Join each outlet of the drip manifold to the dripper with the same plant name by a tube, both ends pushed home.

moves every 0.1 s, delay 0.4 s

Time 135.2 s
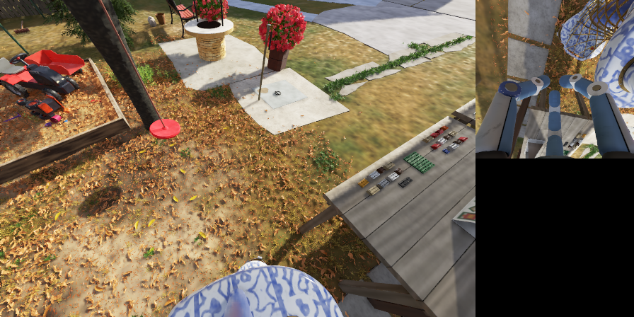C555 R581617141499600500475500597017t500483647i514508646m486508646e518534187 E575555

B492506500
B492506500
B493507500
B493506500
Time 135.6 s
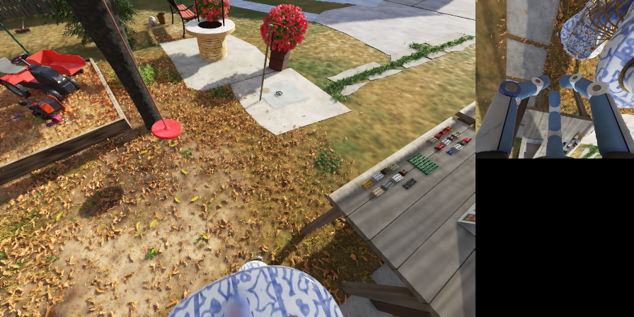C555 R581617141499600500475500597017t500483647i514508646m486508646e517534187 E575555

B493505500
B494505500
B494505500
B495504500
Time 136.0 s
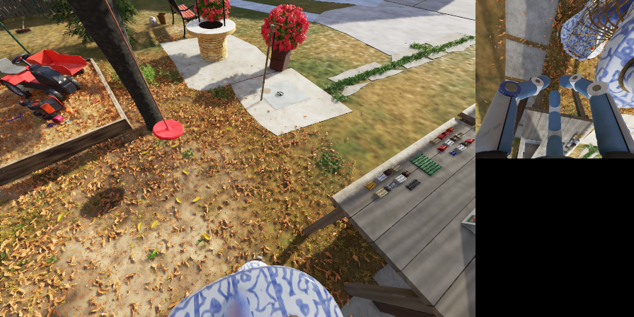C555 R581617141499600500475500597017t500483647i514508646m486508646e518534187 E575555

B495504500
B496503500
B497503500
B498502500
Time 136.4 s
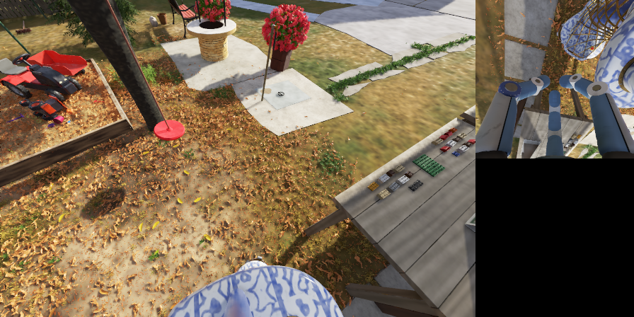C555 R581617141499600500475500597017t500483647i514508646m486508646e518534186 E575555

hold
B499501500
hold
hold
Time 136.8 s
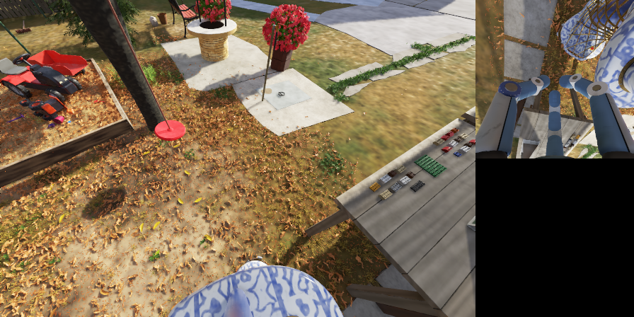C555 R581617141499600500475500597017t500483647i514508646m486508646e518534187 E575555

hold
hold
hold
hold
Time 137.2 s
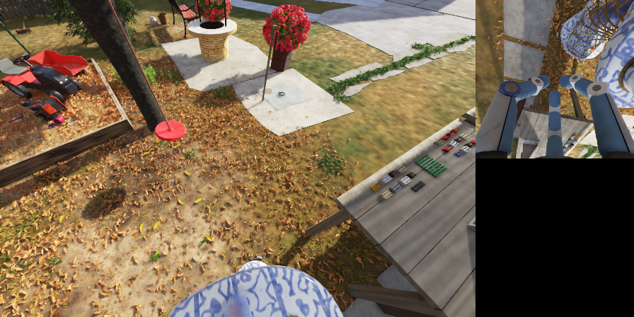C555 R581617141499600500475500597017t500483647i514508646m486508646e517534187 E575555

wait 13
B502499498
B507497494
B514495489
B521492483
B528489478
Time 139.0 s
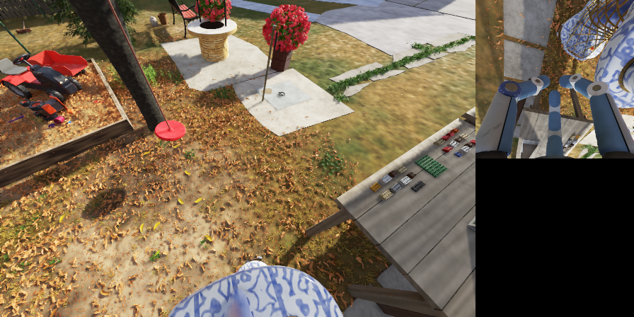C555 R581617141499600500475500597017t500483647i514508646m486508646e517534187 E575555

B533487473
B537485470
B541484466
B545482464
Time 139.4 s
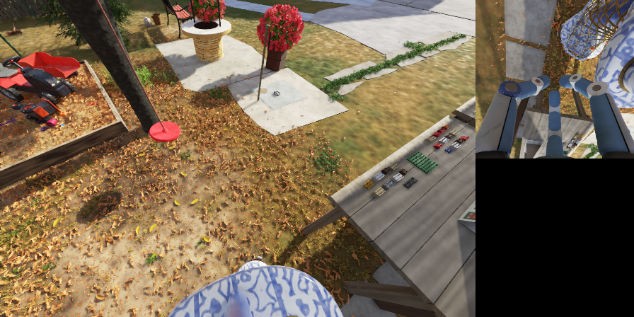C555 R581617141499600500475500597017t500483647i514508646m486508646e518534187 E575555

B548481461
B550480460
B550479459
B550479460
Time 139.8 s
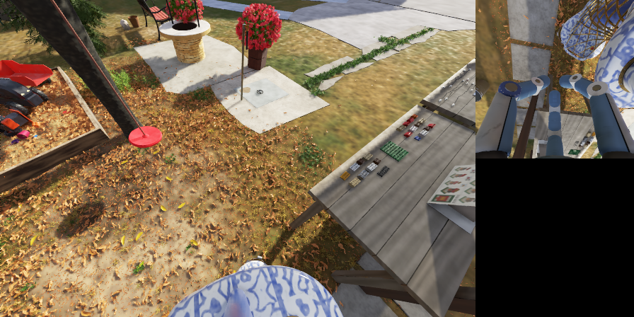C555 R581617141499600500475500597017t500483647i514508646m486508646e520534187 E575555

B548480460
B547481462
B543483465
B540484468
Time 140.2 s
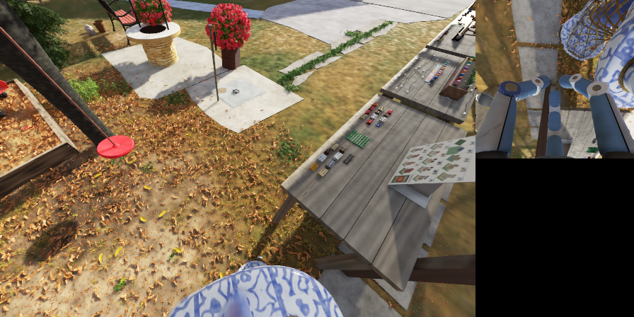C555 R581617141499600500475500597017t500483647i514508646m486508646e517534187 E575555

B535486471
B530488476
B524491480
B518493485
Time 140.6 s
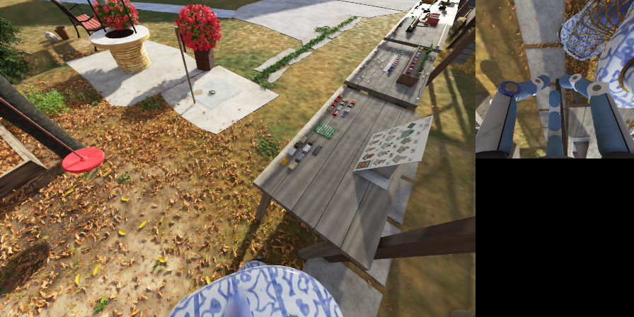C555 R581617141499600500475500597017t500483647i514508646m486508646e517534187 E575555

B511496491
B505499496
B500505493
B498513482
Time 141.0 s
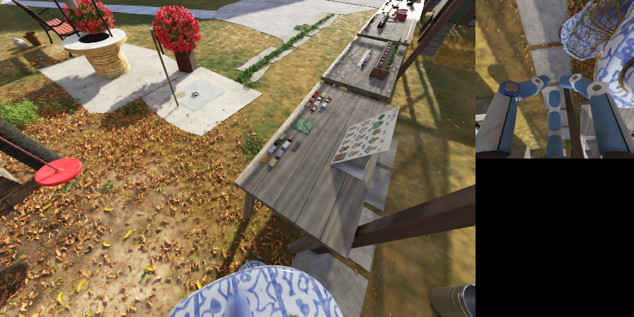C555 R581617141499600500475500597017t500483647i514508646m486508646e517534187 E575555

B497523469
B496531457
B496537449
B496542443
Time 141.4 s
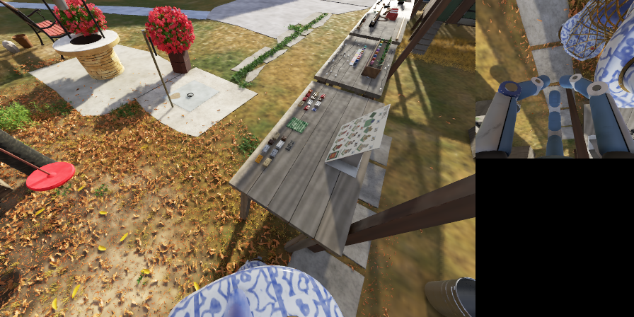C555 R581617141499600500475500597017t500483647i514508646m486508646e517534187 E575555

B496544440
B496543441
B496540445
B497535451
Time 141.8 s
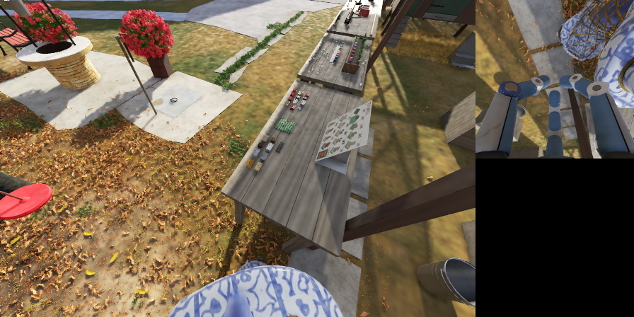C555 R581617141499600500475500597017t500483647i514508646m486508646e516534189 E575555

B497528461
B498520473
B498510486
hold
